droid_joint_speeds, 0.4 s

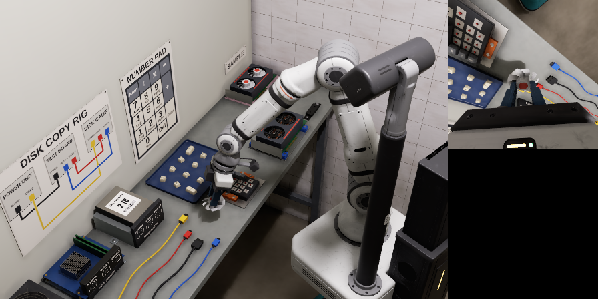R joints -39 12 129 13 24 -32, 387 296 94, 15 24 -96, -86 51 0, 28. Torso joints 417. Base. Camera -601 993 1328, 60 -46 -66, -63 -77 -4

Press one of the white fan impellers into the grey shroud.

[0.47, -0.15, 0.12, -0.27, 0.08, 0.40, 0.84, 0.000, 0.000, 0.000, 0.000]
